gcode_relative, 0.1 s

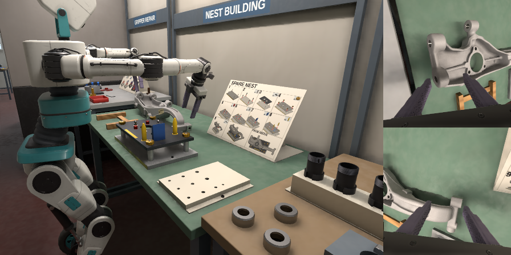R 603 -79 92, -8 43 -90, 14 -89 -44, 79. L 481 495 140, 2 -40 -92, 17 -90 39, 79. Base. Camera 109 -1202 384, 40 87 -30, 91 -41 0

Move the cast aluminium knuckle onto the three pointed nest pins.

T1 G91 G1 X-0.5 Y2.3 Z-10.4
T2 G91 G1 X-0.7 Y-0.8 Z-11.6
